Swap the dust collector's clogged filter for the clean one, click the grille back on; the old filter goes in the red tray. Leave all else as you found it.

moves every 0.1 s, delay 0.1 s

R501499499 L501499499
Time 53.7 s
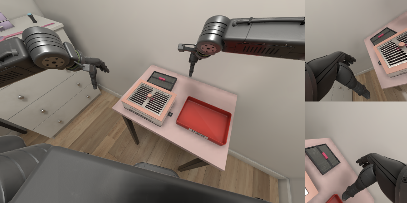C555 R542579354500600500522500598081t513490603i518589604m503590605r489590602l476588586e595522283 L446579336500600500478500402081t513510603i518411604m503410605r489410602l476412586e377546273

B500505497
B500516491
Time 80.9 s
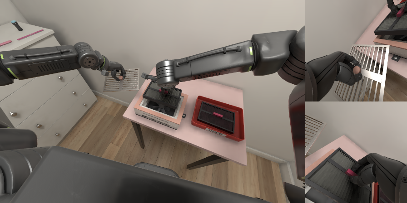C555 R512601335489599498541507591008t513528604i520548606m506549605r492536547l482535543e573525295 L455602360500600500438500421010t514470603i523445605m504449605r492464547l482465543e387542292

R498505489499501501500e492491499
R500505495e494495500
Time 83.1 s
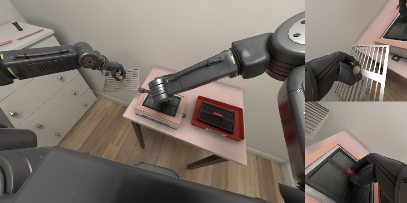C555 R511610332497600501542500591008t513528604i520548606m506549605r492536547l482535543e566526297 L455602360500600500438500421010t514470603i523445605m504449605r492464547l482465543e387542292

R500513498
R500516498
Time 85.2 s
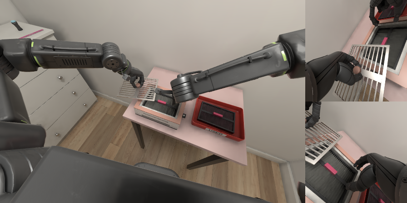C555 R530602327498600501526500596056t513505605i520573605m506574605r492535552l482533548e590517284 L484602344489599488424484437010t514469603i523445605m504449605r492464547l482465543e405535310

R561488482499485499500i500501500e576522443 L559501467492513505500
R557489484500486499500e570529439 L555500470492512505500
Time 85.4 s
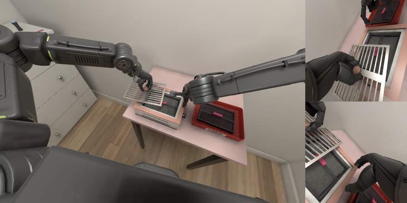C555 R540600324498600500518500598059t513504605i520575605m506576605r492534555l482533549e602520275 L493603339484598485421478443010t514469603i523445605m504449605r492464547l482465543e414534315

R547491486500489499500e551525447 L545500475494509504500
R534493490500492499500e535521459 L532500482496507503500
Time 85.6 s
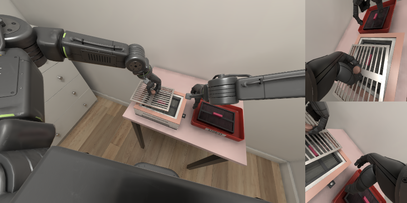C555 R551598321498600500509500600060t513503605i520575605m506576605r492534555l482533550e612525266 L503603334479596481417472451010t514469603i523445605m504449605r492464547l482465543e422533318

R519495494e519513476 L518502489
R508498497 L507505494
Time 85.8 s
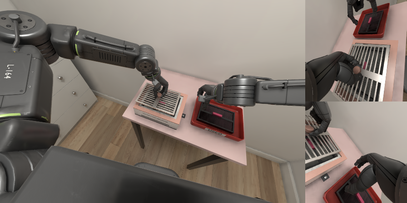C555 R555598321499600500506500600060t513503605i520575605m506576605r492534555l482533550e616528260 L507603332477595480416471454010t514469603i523445605m504449605r492464547l482465543e426533320

R502499499500499499500 L501505497
L499504499
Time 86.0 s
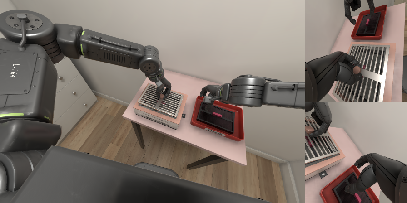C555 R556598320499600500505500600060t513503605i520575605m506576605r492534555l482533550e617528259 L508604331477595480416470455010t514469603i523445605m504449605r492464547l482465543e427533320

R499499499
hold
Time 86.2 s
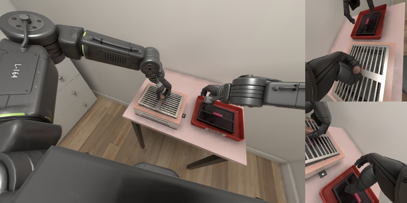C555 R557598320500600500504500600060t513503605i520575605m506576605r492534555l482533550e617528259 L508605331477595480416470455010t514469603i523445605m504449605r492464547l482465543e427534320

hold
hold
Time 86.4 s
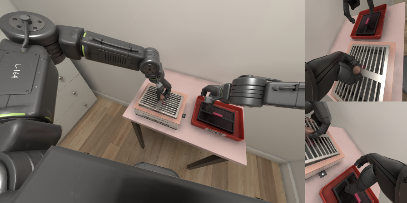C555 R556598320500600500504500600060t513503605i520575605m506576605r492534555l482533550e617528259 L508605331477595480416470455010t514469603i523445605m504449605r492464547l482465543e427534320

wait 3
R498500500 L498499499t501495498
hold
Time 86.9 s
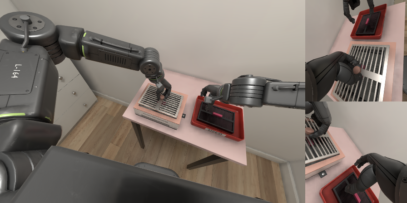C555 R556598320500600500504500600060t513503605i520575605m506576605r492534555l482533550e617528260 L508605331477595480416470455010t514469603i523445605m504449605r492464547l482465543e427534320

hold
R499499499
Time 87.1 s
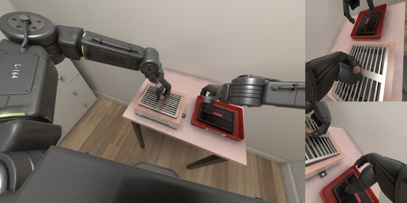C555 R556598320500600500504500600060t513503605i520575605m506576605r492534555l482533550e617528260 L508605331477595480416470455010t514469603i523445605m504449605r492464547l482465543e427534320

Lt500496499
hold
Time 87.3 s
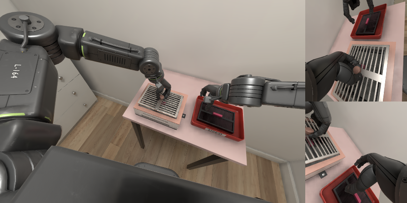C555 R556598320500600500504500600060t513503605i520575605m506576605r492534555l482533550e617528260 L508605331477595480416470455010t514469603i523445605m504449605r492464547l482465543e427534320

L500500500
L500504500
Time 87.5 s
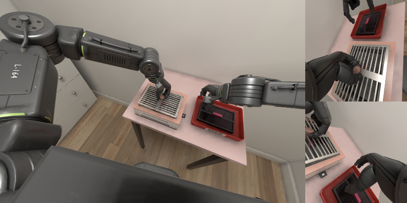C555 R556598320500600500504500600060t513503605i520575605m506576605r492534555l482533550e617528260 L508605331477595480416470455010t514469603i523445605m504449605r492464547l482465543e427534320

L500507500499500500500
L502507501
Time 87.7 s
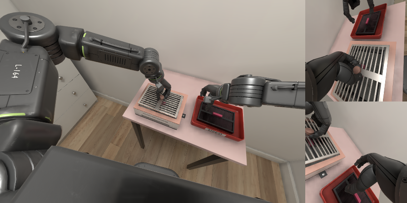C555 R556598320500600500504500600060t513503605i520575605m506576605r492534555l482533550e617528260 L508606331477595480416470455010t514469603i523445605m504449605r492464547l482465543e427534320

L505505502500500500500
L505504502502500498500
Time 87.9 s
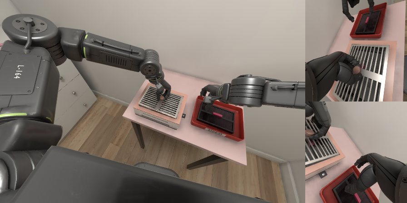C555 R556598320500600500504500600060t513503605i520575605m506576605r492534555l482533550e617528260 L509607332477595479416470455010t514469603i523445605m504449605r492464547l482465543e428535321

L502504500503500496500
L499505498504500494500t500495498
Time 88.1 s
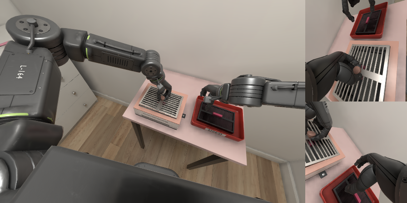C555 R556598320500600500504500600060t513503605i520575605m506576605r492534555l482533550e617528260 L509608332479596481416472454010t514470603i523445605m504450604r492464547l482465543e428536321

L497506498504500494500m501500499
hold
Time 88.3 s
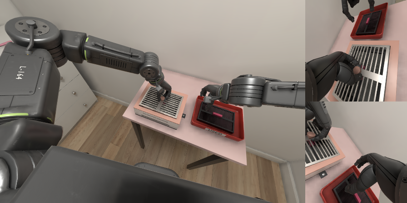C555 R556598320500600500504500600060t513503605i520575605m506576605r492534555l482533550e617528260 L509609332483597483414477454010t514470603i523445605m504449604r492464547l482465543e426537321

hold
L500501499500500499500
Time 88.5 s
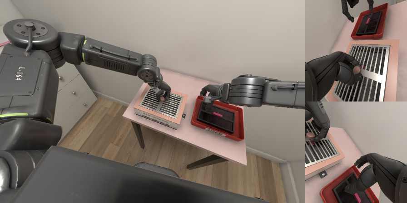C555 R556598320500600500504500600060t513503605i520575605m506576605r492534555l482533550e617528260 L509610332484597484414478454010t514470603i523445605m504449604r492464547l482465543e425537320

L500500499
hold
hold
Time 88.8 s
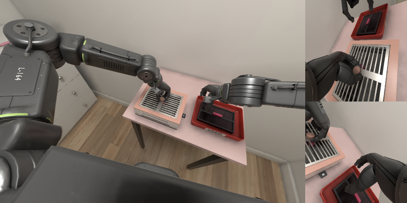C555 R556598320500600500504500600060t513503605i520575605m506576605r492534555l482533550e617528260 L509610332484597484414478454010t514470603i523445605m504449604r492464547l482465543e425537320

L500502499
L500505499
L500507499
L500509499
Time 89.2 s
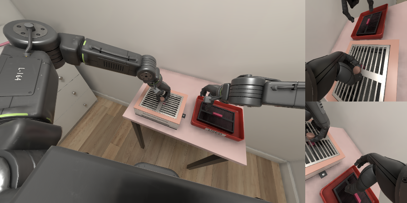C555 R556598320500600500504500600060t513503605i520575605m506576605r492534555l482533550e617528260 L509610332484597484414479454010t514470603i523446605m504450604r492464547l482465543e425538321

L499511499t501494498
L499512499
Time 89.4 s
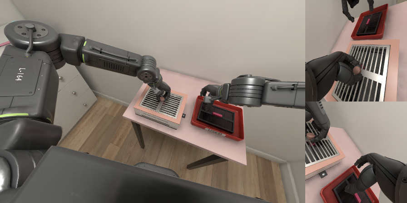C555 R556598321500600500504500600060t513503605i520575605m506576605r492534555l482533550e617528261 L509610332485598484414479454010t514471603i523447605m504451603r492464547l482465543e425538321

Lt500495498i497504499m501500500
hold
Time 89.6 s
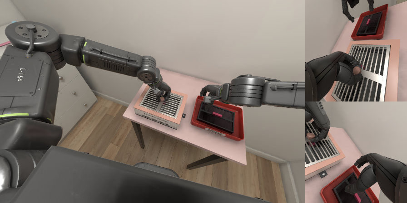C555 R556598321500600500504500600060t513503605i520575605m506576605r492534555l482533550e617528261 L510611332485598484414480454009t514471603i522448604m504451603r492464547l482465543e425539321

hold
hold
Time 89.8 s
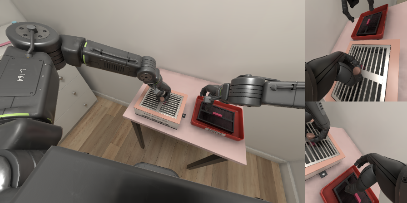C555 R556598321500600500504500600060t513503605i520575605m506576605r492534555l482533550e617528261 L510611333486598484414480454010t514473603i522449604m504452603r492464547l482465543e425539321

L498505499
L498500499
L498498499
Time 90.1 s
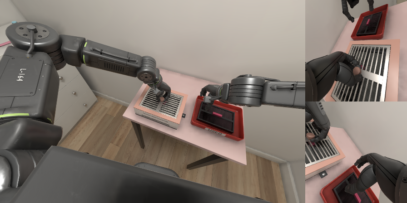C555 R556598321500600500504500600060t513503605i520575605m506576605r492534555l482533550e617528261 L509611332485598484414479454010t514472603i522448604m504451603r492464547l482465543e425538321

L498496499
Lt500494499
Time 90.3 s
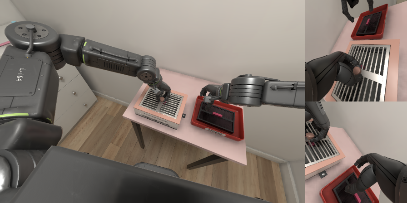C555 R556598321500600500504500600060t513503605i520575605m506576605r492534555l482533550e617528260 L509610332484597484414478454010t514471603i522447605m504450603r492464547l482465543e425538320

Lt500495499
hold
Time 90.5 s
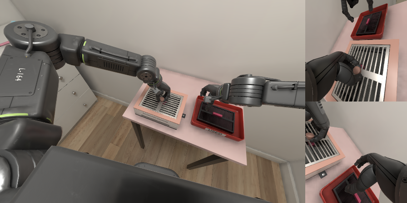C555 R556597320500600500504500600060t513503605i520575605m506576605r492534555l482533550e617528260 L509610331484597483414478454010t514470603i523446605m504449604r492464547l482465543e425538320

Lt500497499
hold
Lm501502499
Lt500498500i498503500m501501500
L500499499t500499500i500501500m500500499
L500496499t500501500i500499500m500499500
L500490499t500502500i500498500m500498500
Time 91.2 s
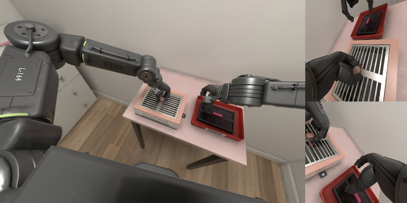C555 R556597320500600500504500600060t513503605i520575605m506576605r492534555l482533550e617528260 L509610331484597484414478454011t514471603i523445605m504449604r492464547l482465543e425538320

L499480500t500503500i500497500m500497500
L498467501t500503500i499498499m500498499
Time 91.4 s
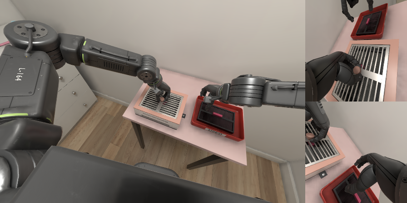C555 R556598320500600500504500600060t513503605i520575605m506576605r492534555l482533550e617528260 L509608332484597484414478454017t513472603i524440606m504444606r492464547l482465543e425537320

L491460503t500510501i499494499m501493499r500500502l500501503
L480462508t499516501i498487499m501485500r500501503e481484489
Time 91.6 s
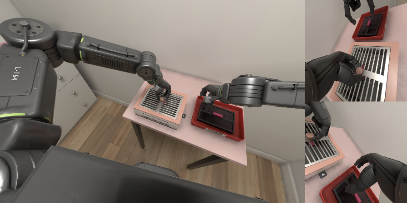C555 R556598320500600500504500600060t513503605i520575605m506576605r492534555l482533550e617528260 L509604332484597484414478454018t513474603i523441605m504445604r492464547l482465543e423534319

L470468514t499519501i498486500m501483501r500501506l501502505
L464473518r500501505l500500503
